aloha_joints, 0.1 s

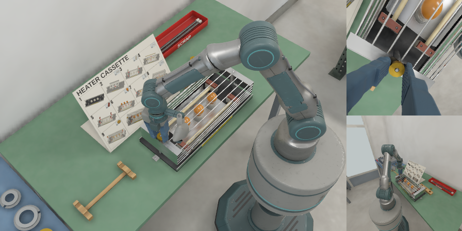R joints -42 27 105 3 54 -69, 396 341 127, -11 -4 -99, -94 -32 11, 28. Torso joints 173. Base. Camera -171 858 1347, 41 -41 -82, -72 -69 -2
[-0.728, 0.464, 1.834, 0.054, 0.949, -1.199, 0.31, 0.173, 0.000, 0.000, 0.000]

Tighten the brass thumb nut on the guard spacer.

[-0.710, 0.454, 1.852, 0.127, 0.906, -0.722, 0.21, 0.173, 0.000, 0.000, 0.000]
